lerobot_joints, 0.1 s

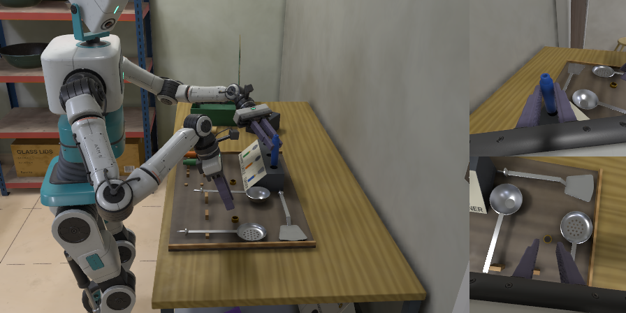R joints 18 53 -18 126 -133 99 45, 437 -324 80, 34 -4 -94, -13 -99 0, 36. L joints 54 10 -51 70 -102 44 144, 626 -127 159, 35 -84 -42, -92 -39 0, 24. Torso joints 385. Base. Camera 219 -1427 794, 18 87 -45, 98 -19 2
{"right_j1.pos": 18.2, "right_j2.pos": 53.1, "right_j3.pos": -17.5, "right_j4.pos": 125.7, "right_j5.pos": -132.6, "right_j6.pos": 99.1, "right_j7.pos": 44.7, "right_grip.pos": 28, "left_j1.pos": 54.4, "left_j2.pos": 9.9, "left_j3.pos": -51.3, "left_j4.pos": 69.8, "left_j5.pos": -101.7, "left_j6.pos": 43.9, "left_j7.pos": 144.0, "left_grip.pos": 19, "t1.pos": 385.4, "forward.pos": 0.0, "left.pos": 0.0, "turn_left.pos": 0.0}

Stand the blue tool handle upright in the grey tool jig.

{"right_j1.pos": 17.9, "right_j2.pos": 52.9, "right_j3.pos": -17.9, "right_j4.pos": 125.0, "right_j5.pos": -133.2, "right_j6.pos": 98.2, "right_j7.pos": 44.4, "right_grip.pos": 28, "left_j1.pos": 54.2, "left_j2.pos": 9.9, "left_j3.pos": -51.4, "left_j4.pos": 70.0, "left_j5.pos": -101.8, "left_j6.pos": 43.8, "left_j7.pos": 144.1, "left_grip.pos": 0, "t1.pos": 385.4, "forward.pos": -0.2, "left.pos": 0.0, "turn_left.pos": 0.0}
